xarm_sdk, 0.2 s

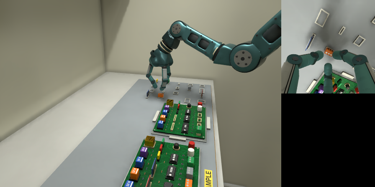R 486 -334 70, 0 0 -100, -96 27 0, 24, tips 0 -20 152, 17 10 153, -18 10 152. Base. Camera 560 524 388, 1 -92 -38, -100 -1 0
arm.set_servo_cartesian([485.9, -333.6, 69.8, -179.9, 0.0, -105.6])
arm.set_gripper_position(136)
arm.move_thumb(0.0, -20.4, 152.3)
arm.move_index(17.1, 9.9, 152.5)
arm.move_middle(-17.5, 10.1, 152.1)
base.move(0.0, 0.0, 0.0)

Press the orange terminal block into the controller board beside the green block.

arm.set_servo_cartesian([486.2, -333.2, 49.9, -180.0, 0.0, -105.2])
arm.set_gripper_position(174)
arm.move_thumb(0.0, -23.1, 152.3)
arm.move_index(20.2, 11.8, 152.6)
arm.move_middle(-20.7, 12.1, 152.1)
